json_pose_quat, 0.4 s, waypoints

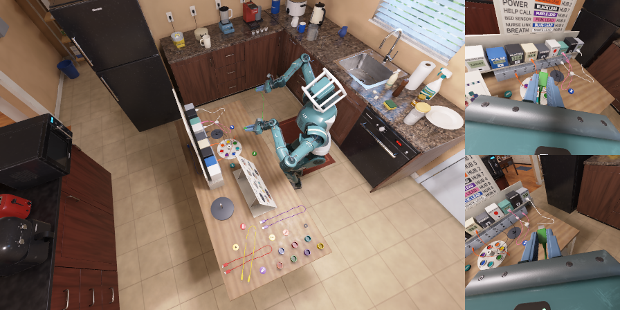R 516 -222 345, 90 -1 -43, -1 -100 0, 17. L 518 221 350, 90 0 -43, 0 -100 0, 17. Base. Camera 310 1156 1508, 19 -50 -84, -97 -23 -8
{"right": {"position": [0.516, -0.222, 0.345], "rotation": [0.003, 0.846, -0.003, 0.533], "gripper": 0.017}, "left": {"position": [0.518, 0.221, 0.350], "rotation": [0.002, 0.844, 0.001, 0.536], "gripper": 0.017}, "base": [0.000, 0.000, 0.000]}

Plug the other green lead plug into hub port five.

{"right": {"gripper": 0.000}, "left": {"gripper": 0.000}, "base": [0.029, -0.051, 0.190]}
